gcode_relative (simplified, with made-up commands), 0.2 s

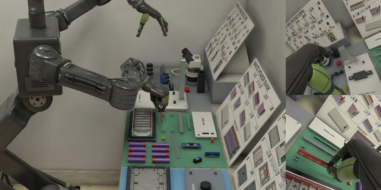R 495 -130 854, 10 -5 -99, 96 -27 11, 0, tips 15 40 124, 17 54 126, 7 45 63, -10 41 57, -22 41 52. L 490 68 1116, 0 0 -100, -100 0 0, 96, tips 15 12 123, 21 -106 124, 4 -106 125, -13 -107 122, -28 -104 102. Base. Camera 112 -1842 1743, 16 89 -43, 98 -17 1

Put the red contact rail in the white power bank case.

T1 G91 G1 X-25.8 Y1.7 Z-1.8 A-0.6 B0.1 C0.0 S0.0
T1 M100 (ring) -0.9 1.1 -1.1
T1 M100 (little) -0.4 1.3 -1.1
